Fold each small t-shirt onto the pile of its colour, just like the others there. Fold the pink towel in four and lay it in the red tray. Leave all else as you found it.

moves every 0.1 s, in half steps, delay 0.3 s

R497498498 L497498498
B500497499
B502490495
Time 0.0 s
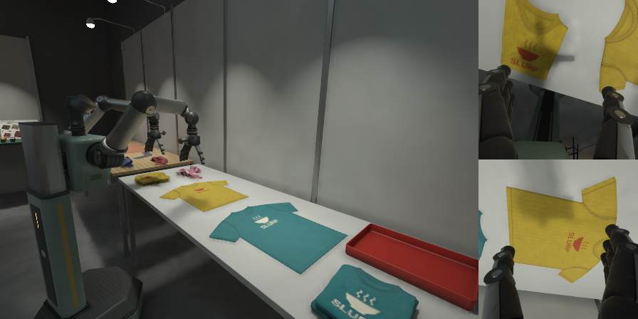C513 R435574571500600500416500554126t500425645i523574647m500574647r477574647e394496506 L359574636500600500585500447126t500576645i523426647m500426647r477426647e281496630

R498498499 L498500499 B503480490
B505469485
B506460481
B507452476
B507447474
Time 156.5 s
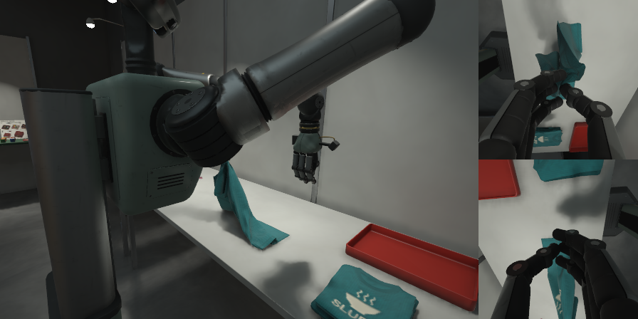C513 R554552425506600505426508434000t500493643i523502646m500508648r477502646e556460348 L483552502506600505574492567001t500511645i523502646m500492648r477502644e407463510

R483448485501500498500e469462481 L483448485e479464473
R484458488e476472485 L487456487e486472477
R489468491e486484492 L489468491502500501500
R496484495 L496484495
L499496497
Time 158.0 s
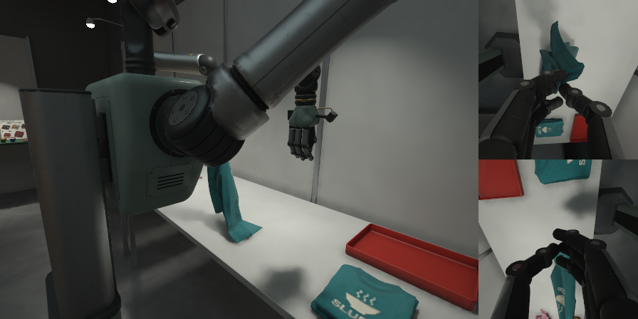C513 R549534421508599506426510434000t500493643i523502646m500507648r477502646e549451342 L479535498507600507574490566001t500510645i523502645m500492648r477502644e400453503

hold
hold
hold
hold
hold
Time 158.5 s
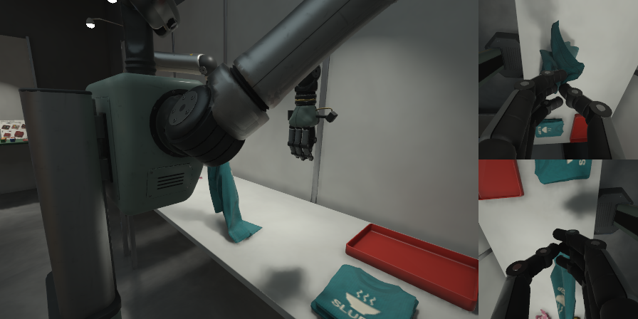C513 R549535421508599506426510434000t500493644i523502646m500507648r477502646e549451342 L479535498507600507574490566001t500510645i523502645m500492648r477502644e400453503

hold
hold
hold
hold
hold
hold
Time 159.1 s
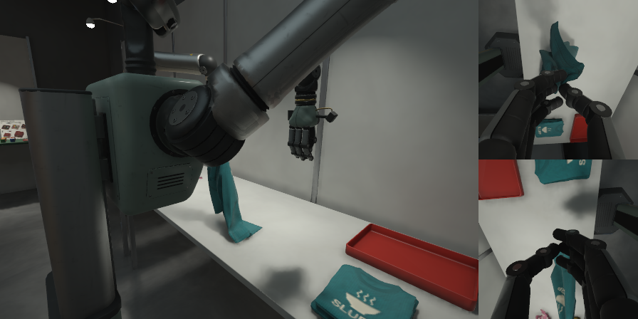C513 R549535421508599506426510434000t500493644i523502646m500507648r477502646e549451342 L479535498507600507574490566001t500510645i523502645m500492648r477502644e400453503

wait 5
R497500498e497512501 Le499510497
R493512503t500497501i500504501m500499499r500504501e500514507
R487528509t500486502i500516502m500509500r500516502e506512518
R482546514499500502500t500479501i500524501m500523499r500525501
R475562517t500476501i500526500m500520499r500526500
R473564521499500502500t500482500m500515499
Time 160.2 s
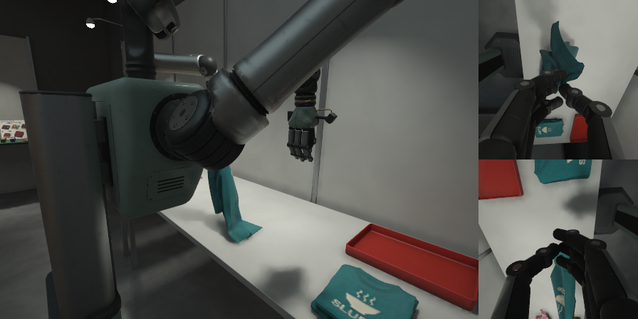C513 R548536422508599507426510434000t500492644i523504646m500508648r477504646e549453343 L479535498507600507574490566001t500510645i523502645m500492648r477502644e400455502

R471564524499500502500m500509499 L498498499
R471564524
R471564524499500502500r500502500e509520553
R471562524
R471560524499500502500
